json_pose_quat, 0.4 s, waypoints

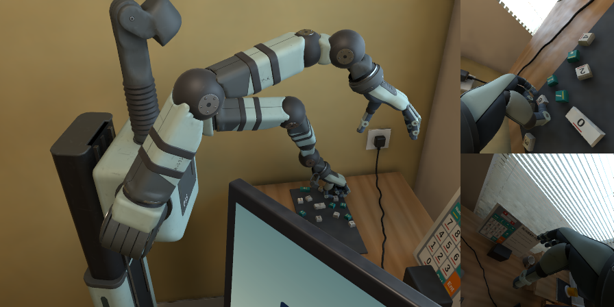R 563 15 564, 0 0 -100, 100 0 0, 81, tips 13 -10 103, 18 89 104, 3 90 105, -11 90 102. L 515 457 12, 1 -1 -100, -98 -21 -1, 11, tips 14 -23 91, 14 -56 92, 6 -37 62, -8 -34 55. Base. Camera 402 -822 1065, -16 81 -56, 99 16 -6
{"right": {"position": [0.563, 0.015, 0.564], "rotation": [0.000, 0.707, 0.707, -0.002], "gripper": 0.081, "thumb": [0.013, -0.010, 0.103], "index": [0.018, 0.089, 0.104], "middle": [0.003, 0.090, 0.105], "ring": [-0.011, 0.090, 0.102]}, "left": {"position": [0.515, 0.457, 0.012], "rotation": [0.001, -0.776, 0.630, -0.006], "gripper": 0.011, "thumb": [0.014, -0.023, 0.091], "index": [0.014, -0.056, 0.092], "middle": [0.006, -0.037, 0.062], "ring": [-0.008, -0.034, 0.055]}, "base": [0.000, 0.000, 0.000]}

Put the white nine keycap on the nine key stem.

{"right": {"position": [0.562, 0.015, 0.565]}, "left": {"position": [0.514, 0.456, 0.009], "rotation": [0.002, -0.776, 0.630, -0.007], "gripper": 0.004, "thumb": [0.015, -0.028, 0.091], "index": [0.015, -0.050, 0.092], "middle": [0.006, -0.037, 0.063]}}
